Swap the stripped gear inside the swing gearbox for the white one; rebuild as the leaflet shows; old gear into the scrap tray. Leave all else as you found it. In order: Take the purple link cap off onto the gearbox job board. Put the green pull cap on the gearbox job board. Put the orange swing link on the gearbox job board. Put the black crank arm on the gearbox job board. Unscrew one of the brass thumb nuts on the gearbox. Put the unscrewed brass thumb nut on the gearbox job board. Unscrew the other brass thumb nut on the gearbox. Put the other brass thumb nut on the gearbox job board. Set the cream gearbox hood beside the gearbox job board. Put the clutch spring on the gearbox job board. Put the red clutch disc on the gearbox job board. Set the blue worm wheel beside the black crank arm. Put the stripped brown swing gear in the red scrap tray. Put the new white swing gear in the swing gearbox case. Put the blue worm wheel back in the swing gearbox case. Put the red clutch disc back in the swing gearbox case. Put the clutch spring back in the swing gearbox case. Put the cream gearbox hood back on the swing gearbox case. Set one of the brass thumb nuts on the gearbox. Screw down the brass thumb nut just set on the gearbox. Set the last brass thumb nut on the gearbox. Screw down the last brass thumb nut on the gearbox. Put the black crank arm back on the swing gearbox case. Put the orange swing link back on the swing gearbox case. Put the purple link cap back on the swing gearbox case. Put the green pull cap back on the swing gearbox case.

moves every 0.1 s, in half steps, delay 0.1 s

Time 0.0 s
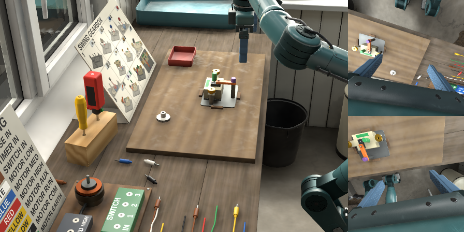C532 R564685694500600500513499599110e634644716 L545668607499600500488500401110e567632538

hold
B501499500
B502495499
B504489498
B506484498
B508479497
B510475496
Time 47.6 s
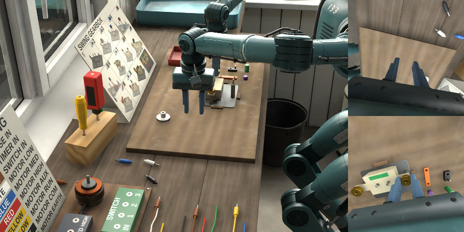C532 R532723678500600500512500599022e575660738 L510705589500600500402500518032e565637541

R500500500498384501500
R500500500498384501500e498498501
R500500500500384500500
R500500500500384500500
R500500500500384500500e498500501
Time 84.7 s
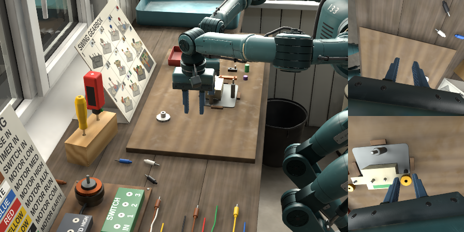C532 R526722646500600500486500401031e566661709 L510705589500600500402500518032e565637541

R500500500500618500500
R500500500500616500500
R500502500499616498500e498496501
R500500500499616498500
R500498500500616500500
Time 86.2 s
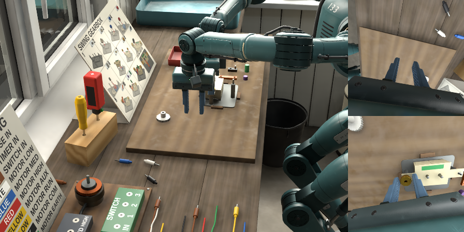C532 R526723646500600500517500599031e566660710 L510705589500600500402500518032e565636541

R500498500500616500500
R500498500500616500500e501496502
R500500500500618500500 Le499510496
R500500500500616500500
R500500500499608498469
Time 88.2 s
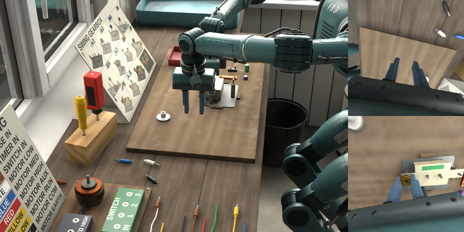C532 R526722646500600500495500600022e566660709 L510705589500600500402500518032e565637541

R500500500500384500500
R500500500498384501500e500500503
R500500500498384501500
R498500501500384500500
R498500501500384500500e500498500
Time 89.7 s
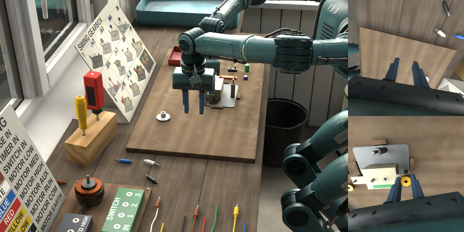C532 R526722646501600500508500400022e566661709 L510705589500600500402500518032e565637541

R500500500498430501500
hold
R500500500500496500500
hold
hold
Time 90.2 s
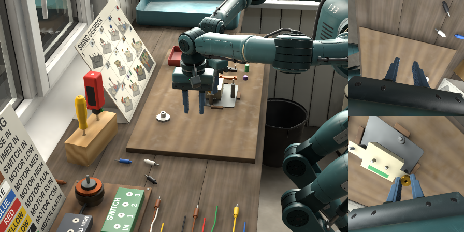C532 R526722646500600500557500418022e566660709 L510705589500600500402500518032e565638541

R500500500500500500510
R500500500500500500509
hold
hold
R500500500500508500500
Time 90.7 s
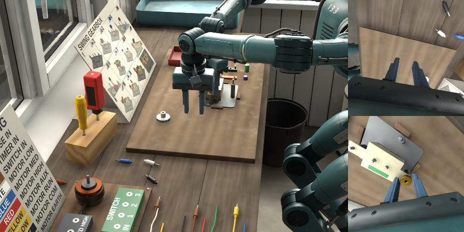C532 R526722646500600500557500418031e566660709 L510705589500600500402500518032e565638541

R500500500500546500500
R500500500500590500500
R500500500500612500500
R500500500500616500500e499496498
R500500500500616500500
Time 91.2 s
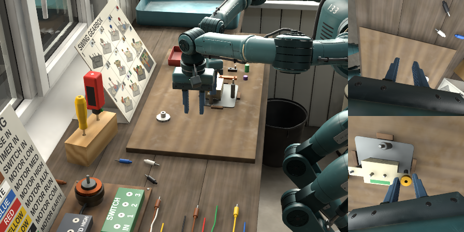C532 R526722646500600500517500402031e566661709 L510705589500600500402500518032e565638541

R500498500500616500500
R500500500500616500500
R500500500500616500500e499498498
R500500500500616500500
R500500500500616500500e499494498
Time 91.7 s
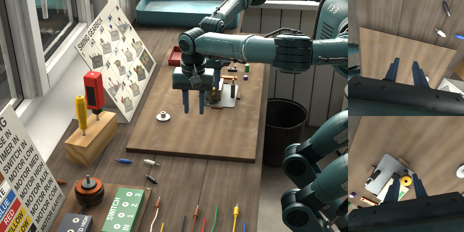C532 R526722646500600500417500445031e566661710 L510705589500600500402500518032e565637541

R500500500499616498500
R500500500499616498500
R500500500500616500500e498498501
R500500500500618500500
R502500499500618500500
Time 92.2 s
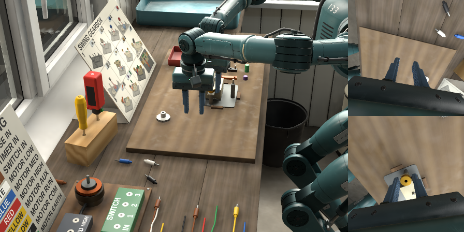C532 R526722647500600500411500545031e566660710 L510705589500600500402500518032e565637541

R500502500499616498500e499498498
R500500500499616498500
R500498500500616500500
R500500500502616499500e500496500
R500500500500616500500
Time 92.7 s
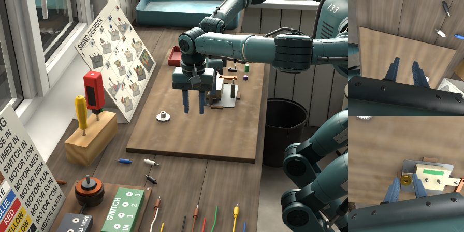C532 R526722646500600500496500600031e566660710 L510705589500600500402500518032e565637541

R500500500500616500500e500494500 Le500502500
R500502500499616498500
R500500500499616498500
R500500500500616500500e501496502
R500500500500616500500
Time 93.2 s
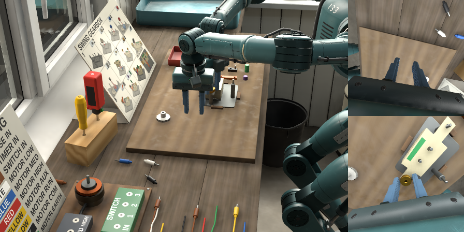C532 R526722646500600500585500552031e566660709 L510705589500600500402500518032e565637541

R500500500500608500469
R500500500500570500500
hold
R500500500500504500500
R500500500500492500500e499492498 Le501500502
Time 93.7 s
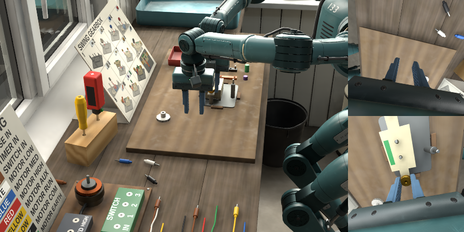C532 R526722646500600500598500482022e566659709 L510705589500600500402500518032e565637541

R500500500500454500500e500494500
R500500500500410500500
R500500500500388500500
R500500500500384500500e500500500 Le501500502
R500500500500384500500
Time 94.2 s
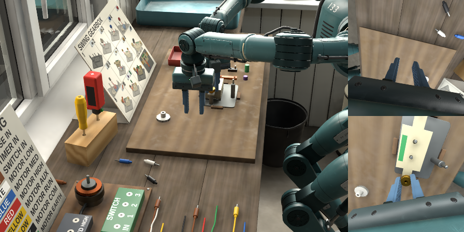C532 R526722646500600500594500535022e566659709 L510705589500600500402500518032e565636541

R500500500500384500500
R500500500500384500500e503502503
R500500500498382501500
R500500500498382501500
R500500500498384501500e498500504
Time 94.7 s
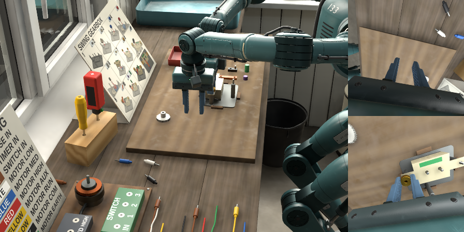C532 R526722646500600500516500599022e566660709 L510705589500600500402500518032e565636541

R500500500500384500500
R500500500500384500500
R500500500498384501500e500500503
R501500502498384501500
R501500502500384500500
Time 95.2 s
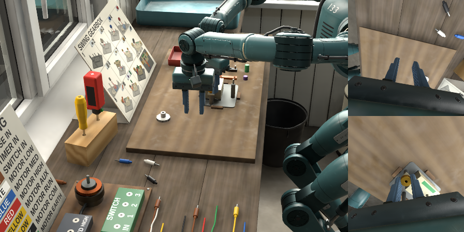C532 R526722646500600500422500562022e566660709 L510705589500600500402500518032e565636541

R498500501500384500500e500500500
R498500501500384500500
R498500501500384500500
R501500502500384500500e500496503
R501500502498384501500
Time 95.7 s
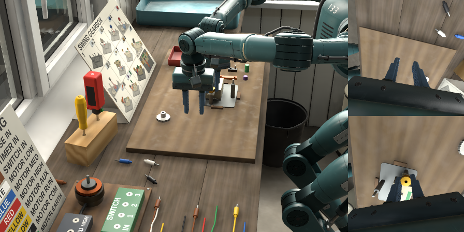C532 R526722646501600500407501462022e566661709 L510705589500600500402500518032e565636541

R501500502498384501500
R498500501500384500500
R498500501500384500500e500496500
R500500500498384501500
R500500500498384501500
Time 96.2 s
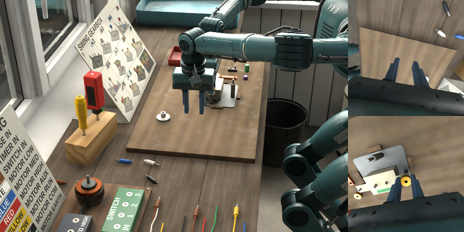C532 R526722646501600500487501401022e566661709 L510705589500600500402500518032e565636541

R500500500498392501500
R500500500500430500500
R500500500500472500500
hold
hold
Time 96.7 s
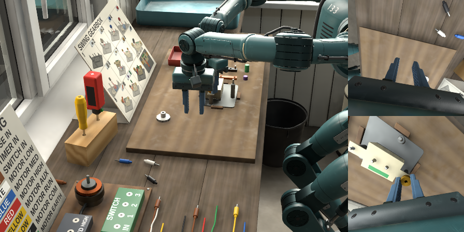C532 R526722646500600500557500418022e566661709 L510705589500600500402500518032e565636541

R500500500500500500510
R500500500500500500509
hold
hold
R500500500500508500500
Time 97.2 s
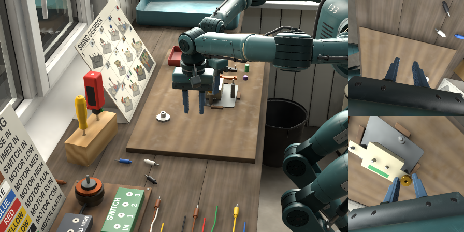C532 R526722646500600501557500418031e566661709 L510705589500600500402500518032e565636541

R500500500500548500500e499490498
R500500500500590500500
R500498500500612500500
R502500499500616500500
R500500500500616500500e499498498
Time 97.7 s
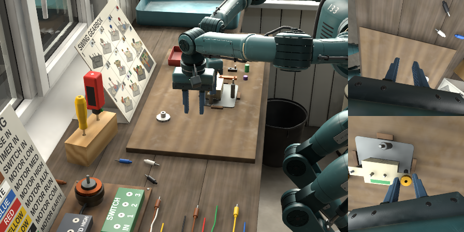C532 R526722646500600500507500400031e566661709 L510705589500600500402500518032e565636541

R500500500500616500500
R500500500500616500500
R500500500500616500500e499498498
R500500500500616500500
R500500500500616500500
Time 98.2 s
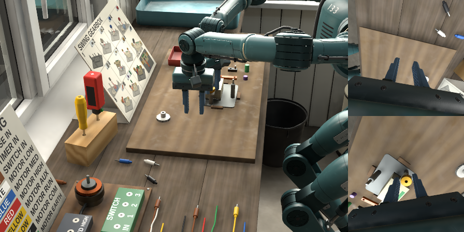C532 R526722646500600500416500445031e566661709 L510705589500600500402500518032e565636541

R500500500499616498500e498498501
R500500500499616498500
R500500500500616500500
R500500500500616500500e498498501
R500500500500616500500
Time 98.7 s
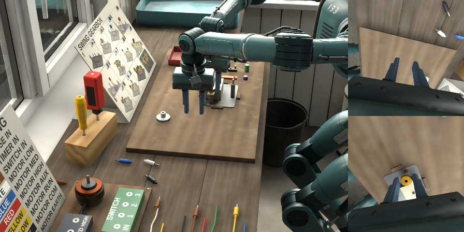C532 R526722646500600500411500546031e566660710 L510705589500600500402500518032e565636541

R500500500500616500500e498496501
R502502499499616498500
R500500500499616498500e499496498
R500500500502616499500 Le500506497
R500498500500616500500
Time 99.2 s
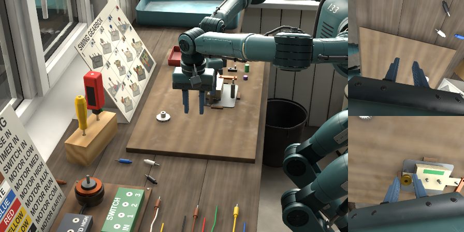C532 R526722646500600500496500600031e566660710 L510705589500600500402500518032e565636541

R500500500500616500500e501498502
R498500501500616500500
R500500500500616500500e499494498 Le500500500
R500500500500616500500
R500500500500618500500
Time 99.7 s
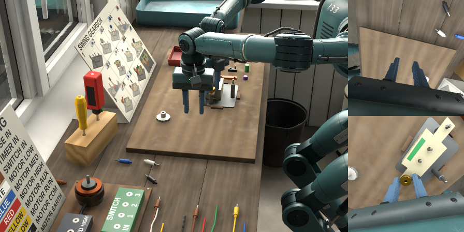C532 R526722646500600500585500553031e566659709 L510705589500600500402500518032e565637541

R500500500500610500469e500496500 Le500502500
R500500500500570500500
hold
hold
R500500500500492500500
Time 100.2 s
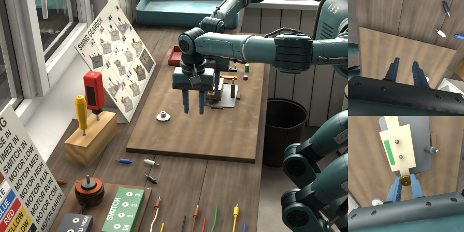C532 R526722646500600500598500482022e566658709 L510705589500600500402500518032e565637541

R500500500500454500500
R500500500500410500500
R500500500500388500500e500500500
R500500500500384500500
R502500499500382500500
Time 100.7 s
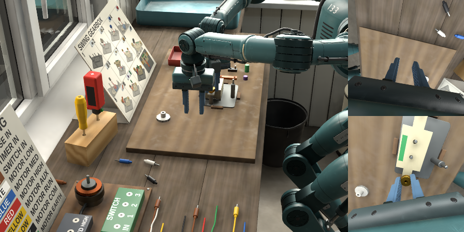C532 R525722646500600500594500535022e566659709 L510705589500600500402500518032e565637541

R502500499500382500500e501498502
R500500500500382500500
R500500500500384500500
R500500500500384500500
R500500500500382500500e500502503
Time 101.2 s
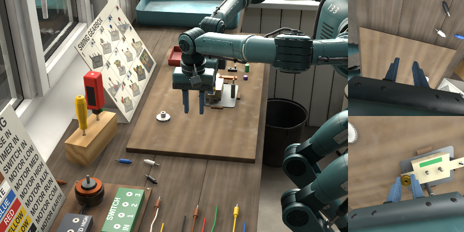C532 R526722646500600500515500599022e566660709 L510705589500600500402500518032e565637541

R500500500500384500500
R500500500500384500500e500500500
R500500500500384500500
R500500500500382500500e500498503
R498500501500382500500
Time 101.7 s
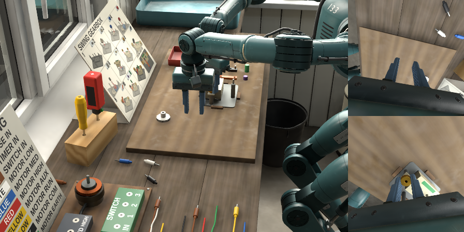C532 R526722646500600500421500561022e566660709 L510705589500600500402500518032e565637541

R498500501500384500500
R501500502500384500500e500500503
R501500502498384501500
R501500502500382500500
R498500501500382500500e500498500
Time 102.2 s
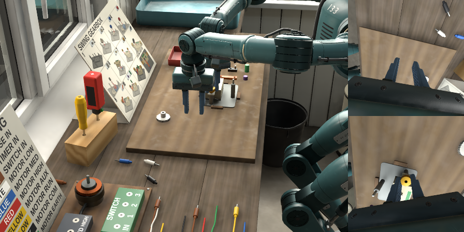C532 R526722646500600500408500461022e566660709 L510705589500600500402500518032e565637541

R498500501500382500500
R498500501500384500500
R500500500498384501500e500498503
R500498500498390501500
R500494500500430500500
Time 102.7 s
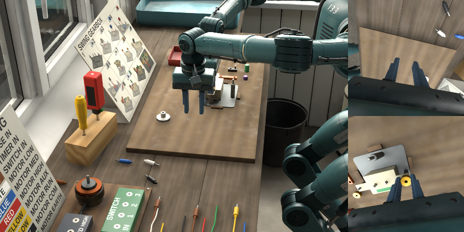C532 R526722646501600500479500402022e566661709 L510705589500600500402500518032e565637541

R500490500500474500500
R500490500
R500496500500500500500
R502500499
hold
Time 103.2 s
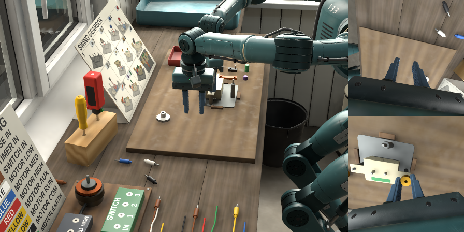C532 R525721646500600500521500402022e566660710 L510705589500600500402500518032e565637541

R500498500
R500486500
R501474502500502500500
R502466512500514500500
R503464526500526500500
R504476546500536500500
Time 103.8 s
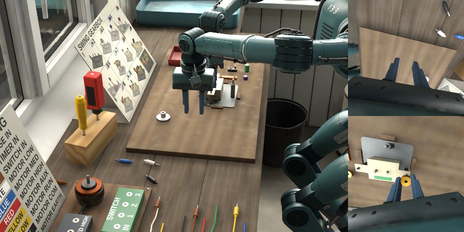C532 R526716647500600500517500401022e566658711 L510705589500600500402500518032e565637541

R507494562500542500500e513490560
R508506573500548500500e517496569
R508510576502550499500e519500564
R508512579502550499500e525506568
R508508579500550500500e527504568
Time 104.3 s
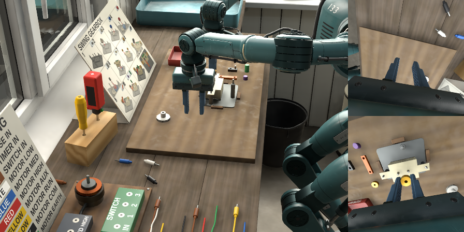C532 R528714663500600500478500403022e570656726 L510705589500600500402500518032e565637541

R508512579500550500500e530504566
R508512579499550498500e531502560
R508518576500550497500e533506556
R508520576502548499500e532508551
R508526573502548499500e535510549 Le502502499
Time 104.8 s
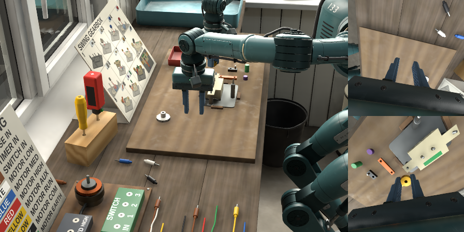C532 R529717682500600499440500420022e577657742 L510705589500600500402500518032e565637541

R508528573500550500500
R507532572500550500500
R506528567500548500500
R506538552500544500500
R504544536500536500500
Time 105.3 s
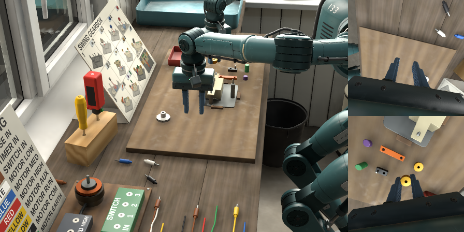C532 R532725703500600500409500458022e587661754 L510705589500600500402500518032e565637541

R502538522500522500500
R500526510
R498516501
R499512498
R500508500
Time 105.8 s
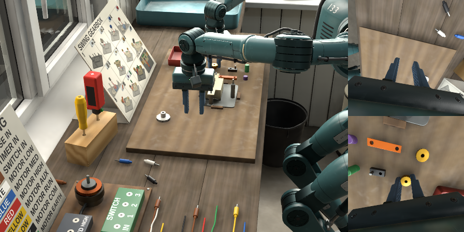C532 R533734709500600500403500475022e589665756 L510705589500600500402500518032e565637541

hold
hold
R500502500500500500513
hold
hold
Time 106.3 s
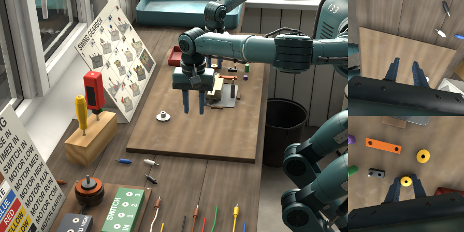C532 R532735709500600500403500475033e589665756 L510705589500600500402500518032e565637541

hold
R500492500
R500476500
R501460494500504500540e496474498
R500452487502510499540
R499452470502514499540
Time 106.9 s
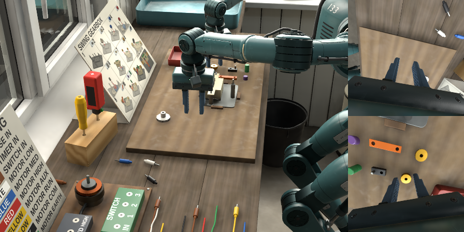C532 R532730708500600500403500476038e589663756 L510705589500600500402500518032e565637541

R496458451500516500500
R494466430500520500500
R494470414500522500500
R492476405500524500500
R493486403500524500500e455492436
